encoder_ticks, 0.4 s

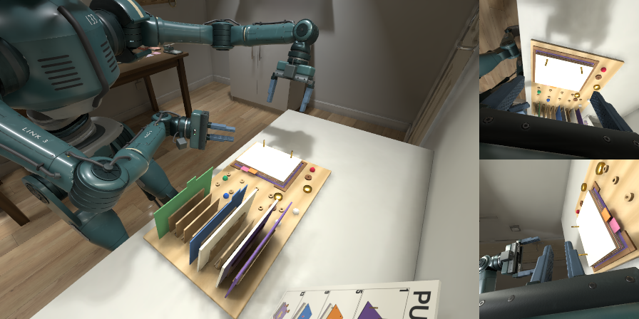R joints 55 -2 -106 99 -28 -88 -8, 414 157 141, 93 33 -16, -7 -28 -96, 20. L joints 75 46 -66 62 97 -98 90, 545 317 192, -11 -37 -92, 96 -28 -1, 110. Torso joints 387. Base. Camera 664 -380 522, -30 72 -63, 93 37 -2
2675,2023,841,3177,1732,1044,1959,20,2905,2574,1302,2755,3154,932,3070,110,387,0,0,2048

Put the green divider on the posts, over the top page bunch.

2864,2269,835,3448,1832,1196,1804,20,2904,2575,1302,2756,3153,932,3071,110,387,0,0,2048
